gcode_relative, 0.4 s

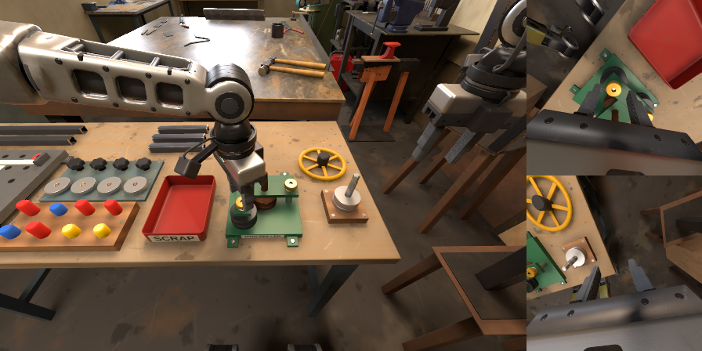R 420 -323 982, 0 0 -100, -10 -99 0, 50. L 386 44 904, 0 0 -100, 85 53 0, 46. Base. Head 0 46. Camera 121 0 1233, 70 0 -72, 0 -100 0

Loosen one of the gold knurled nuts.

T2 G91 G1 X0.0 Y-0.3 Z-17.6 A0.1 B0.1 C-5.4 S46.2
